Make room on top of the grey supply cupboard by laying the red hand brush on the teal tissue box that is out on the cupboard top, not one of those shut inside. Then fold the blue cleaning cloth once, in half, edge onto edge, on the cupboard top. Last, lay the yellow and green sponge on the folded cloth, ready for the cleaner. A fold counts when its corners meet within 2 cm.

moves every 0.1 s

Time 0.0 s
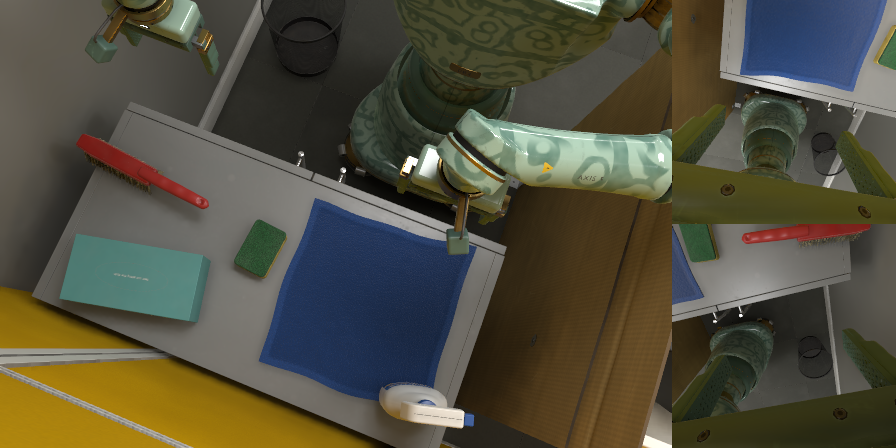C578 R443694358500600499408500538110e442655429 L538700304500600500408500539110e610654306

hold
R500503500e498506499 L500503500e500496503
R500510499e496517497 L500510500e500495504
R500517500e494527495 L500516499e500498503
R500517500e493530496 L500517499e501502502
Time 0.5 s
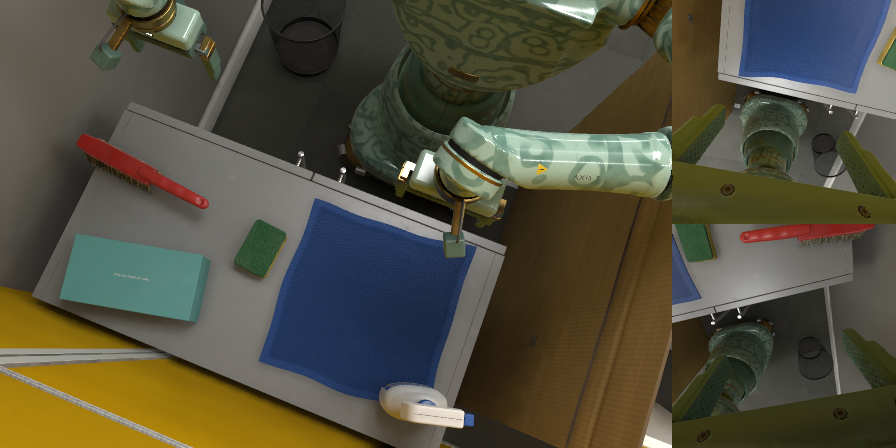C578 R443699358500600500408500538110e441661428 L538705304500600500408500539110e610653307

R500510501e495524497 L501510501e501500503
R501503502e497513498 Le501497503
Re498506499 L501498502
hold
hold
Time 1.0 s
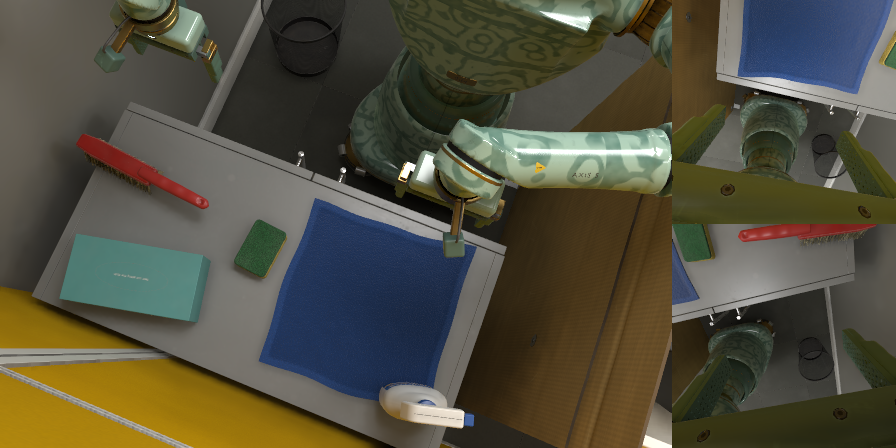C578 R443701358499600499408500539110e439668427 L538707304500600500408500539110e610652307

hold
R499503498501497500500
R496507497501493501500
R493514493502488501500
R490519491503484501500
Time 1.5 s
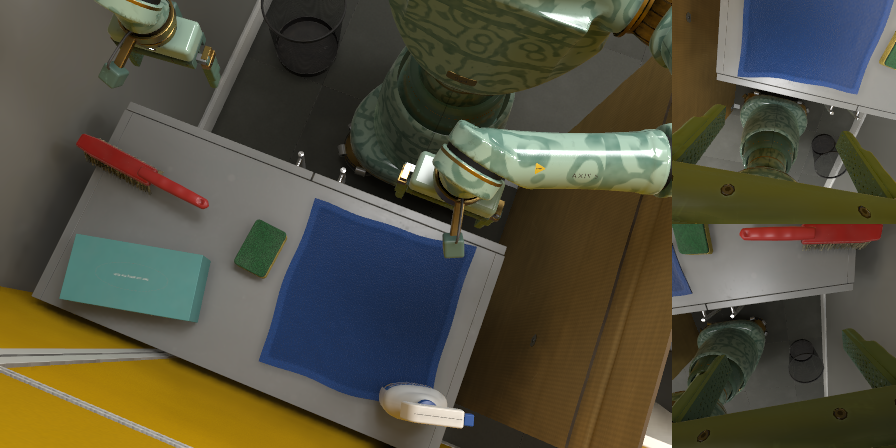C578 R441705356499600502404498527110e438669425 L538707304500600500408500539110e610652307

R489522489503482501500
R489522489503482501500
R489522490503481501500
R489521490503481502491
R489522489503481502500
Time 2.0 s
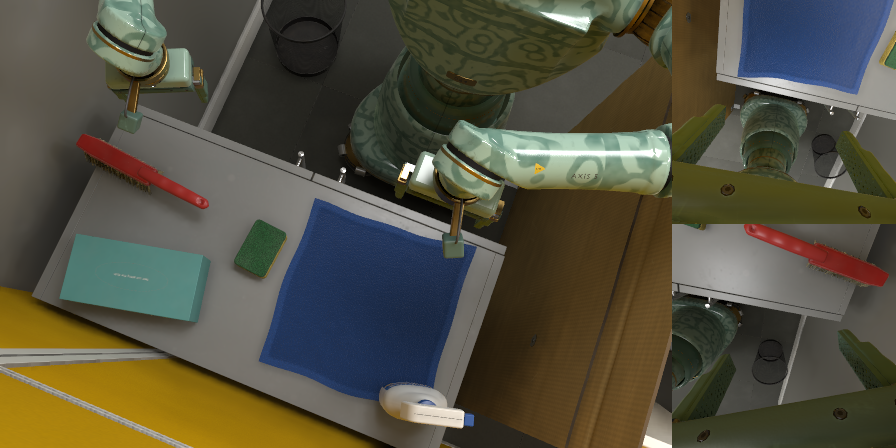C578 R435717350495600507400496493101e437673419 L538707304500600500408500539110e610652307

R489522489503482502488
R489522489503482501500
R488521489503482501489
R488521489503481502500
R489522489503481502491
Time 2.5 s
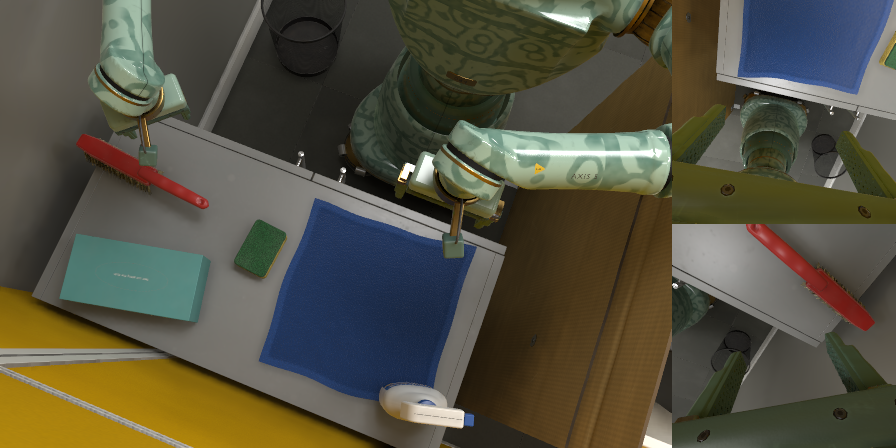C578 R429727345490599511407495463079e437677411 L538707304500600500408500539110e610652307

R489522489503481501500
R488522489503482501500
R489522489502482502500
R489522489502481502500
R488521489503481502500
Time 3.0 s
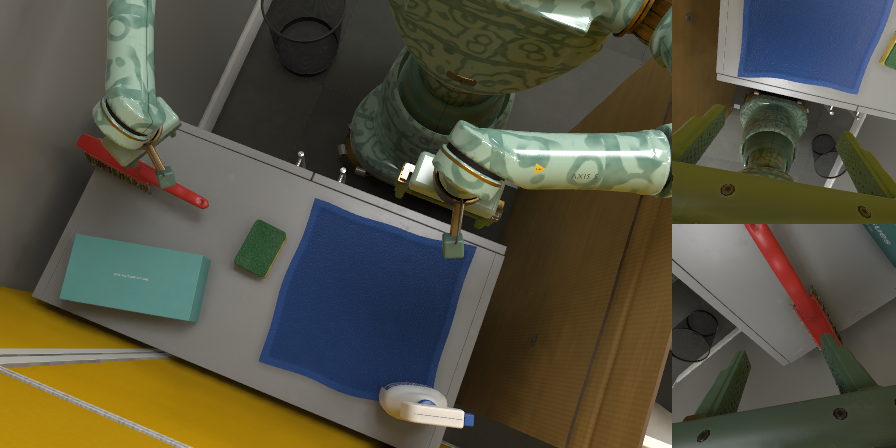C578 R422740338484598513427497431070e437683404 L538707304500600500408500539110e610652307

R488521488503481502500
R489521488503482502500
R490520489503483501500
R491516492502486501500
R494511494501490501500
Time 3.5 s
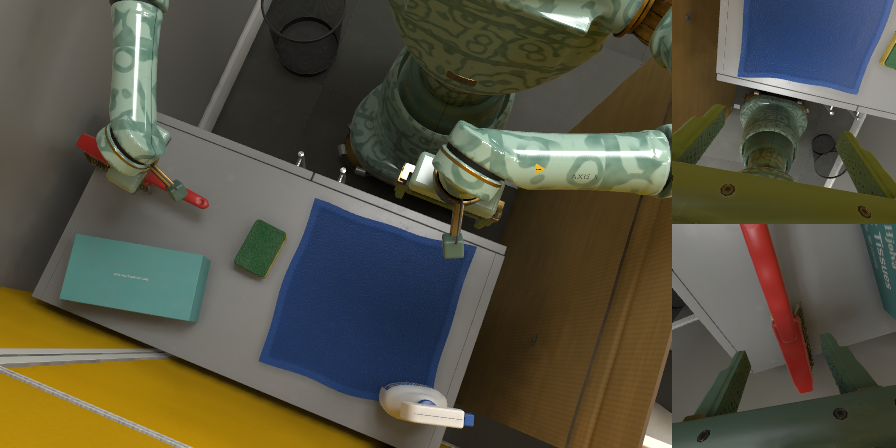C578 R416751333478597513450500413070e438689398 L538707304500600500408500539110e610652307

R497505497500495501500
hold
hold
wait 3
R501498501
hold
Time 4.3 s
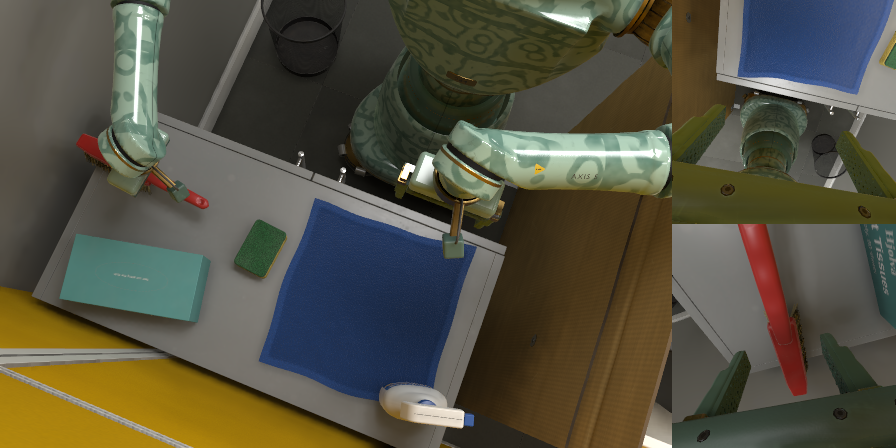C578 R416751332477597512453500412070e438690397 L538707304500600500408500539110e610652307

hold
hold
R498509502
R496521503500501500500
R493532505
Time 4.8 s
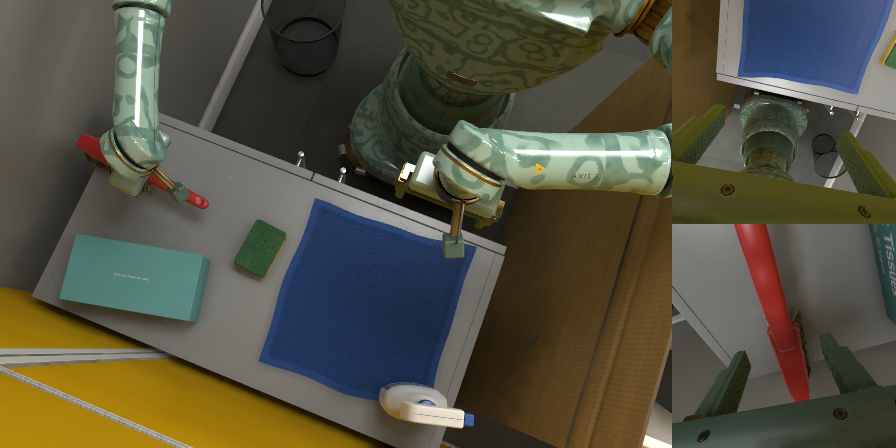C578 R415757333477597512452500412070e438692397 L538707304500600500408500539110e610652307

R492536505500501500486
R493531505
R495522503
R498511502
hold
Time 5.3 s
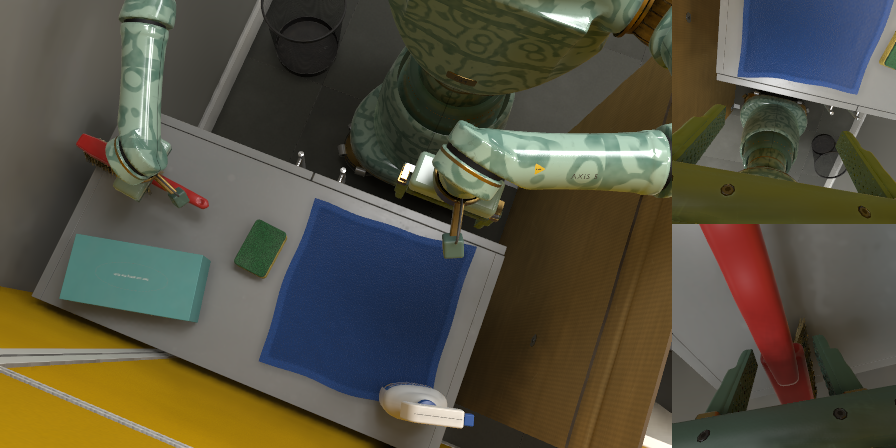C578 R412769335478597513451500413056e438698397 L538707304500600500408500539110e610652307

hold
R500499500500500500460
R500499500500500500460
R501499500500500500464
hold
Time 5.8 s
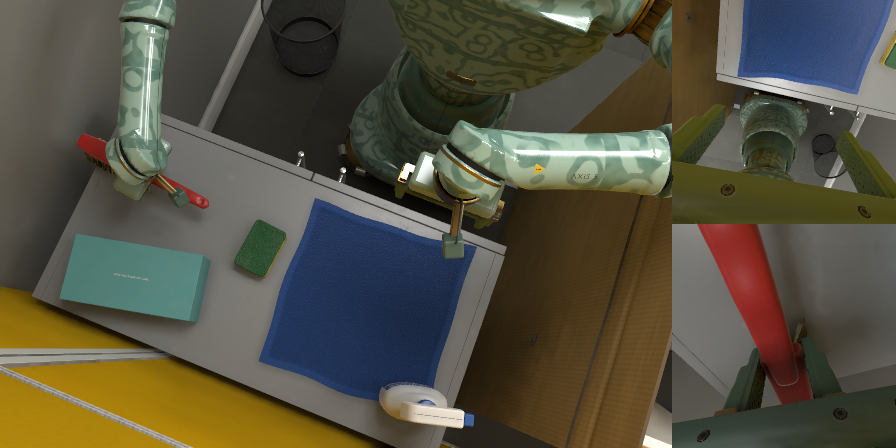C578 R412769335478597513451500413036e438698397 L538707304500600500408500539110e610652307

hold
hold
R500489500
R500478500
R500462500
R500451500e498479503
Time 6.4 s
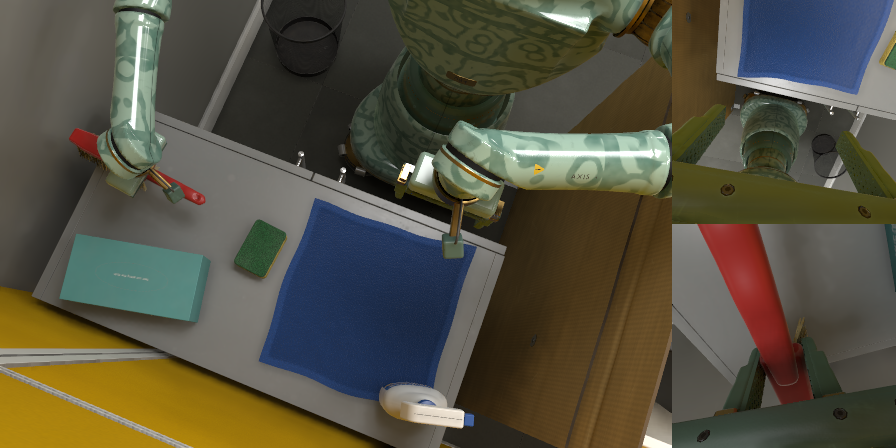C578 R412758335478597512451500413036e438695398 L538707304500600500408500539110e610652307

R501451495500497500500e500479498
R501459488501493500500e504482492
R501474481500488501500
R501488477500484501500
R502497475500481501500
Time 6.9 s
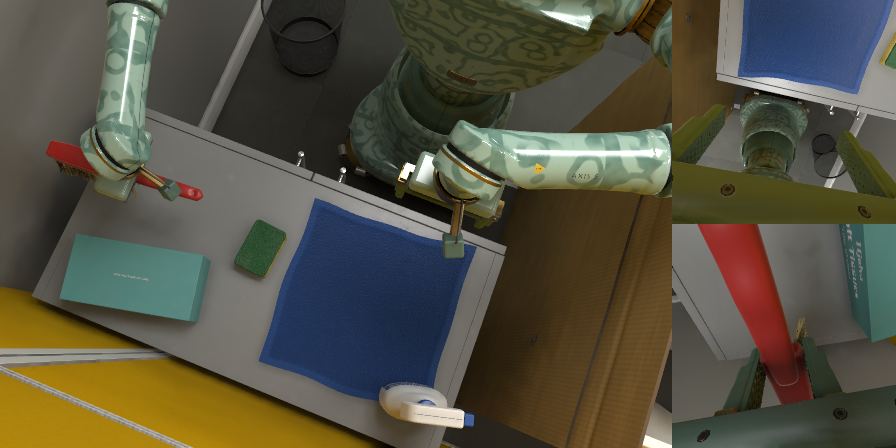C578 R412744326476597508469500405036e439688394 L538707304500600500408500539110e610652307

R502498473500481500500
R503498472500481500500
R503498472499481501500
R503499472499481501500
R502499472500481501500
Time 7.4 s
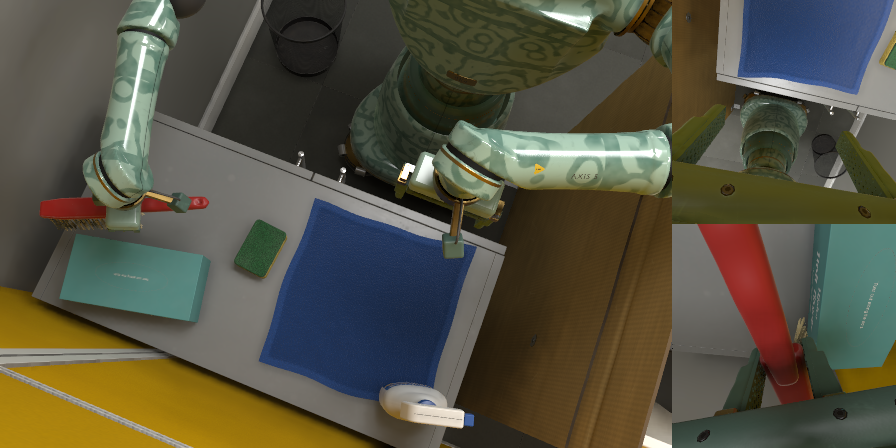C578 R413744312475597500504500400036e444690384 L538707304500600500408500539110e610652307

R502498471499481501500
R503498472499481501500
R503499472499481501500
R503498473499482501500
R502498478499486501500
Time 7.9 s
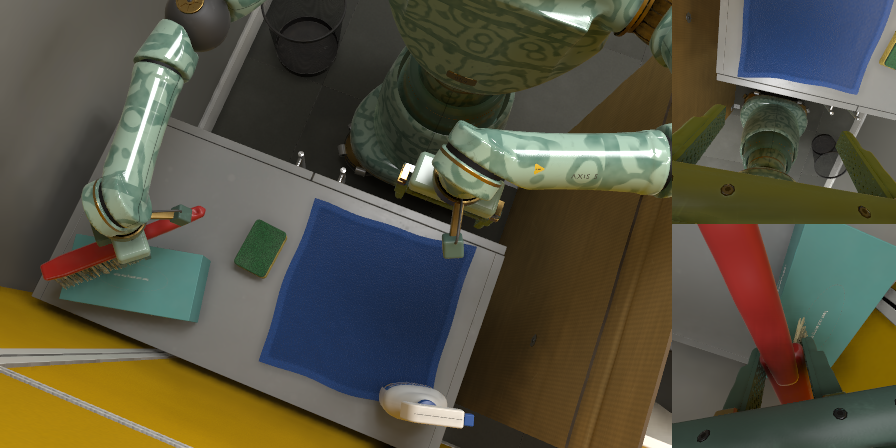C578 R414744298476597491534500406036e452692371 L538707304500600500408500539110e610652307

R501498485500490501500
hold
hold
R500498500499500500500
hold
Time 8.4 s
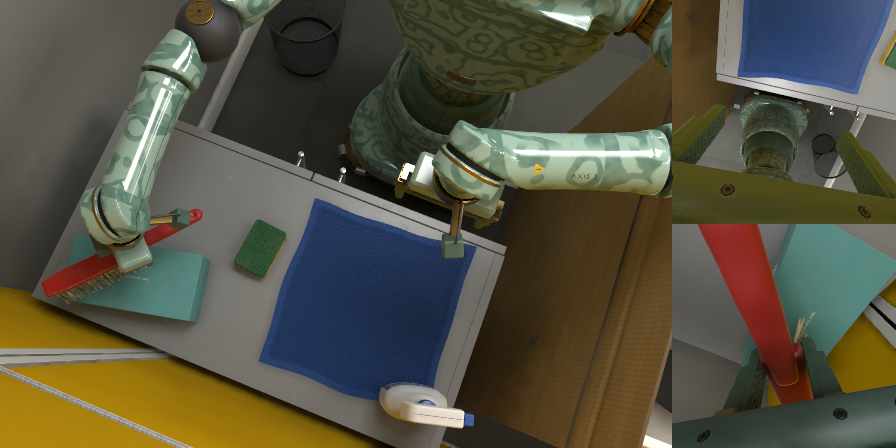C578 R414744294477597489543500410036e455692367 L538707304500600500408500539110e610652307

hold
R501504501
R500509501
R500512501
R501511500
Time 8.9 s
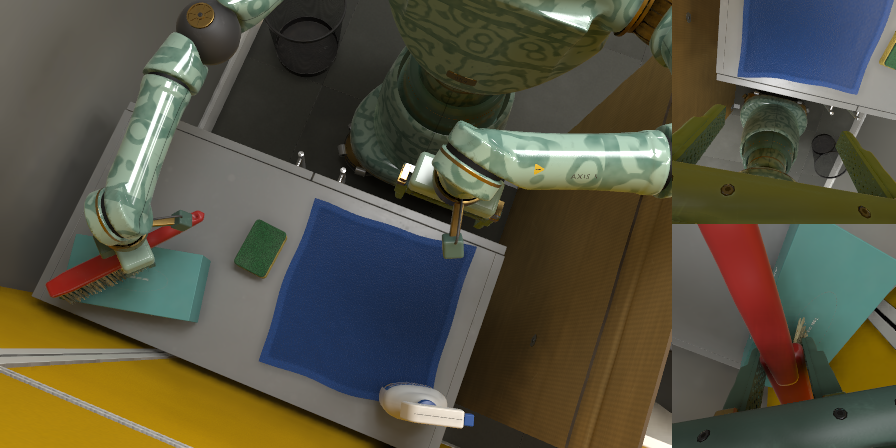C578 R414748294477597489543500410036e455694367 L538707304500600500408500539110e610652307

R501510500
R500508500
hold
R500501501500500500524
hold
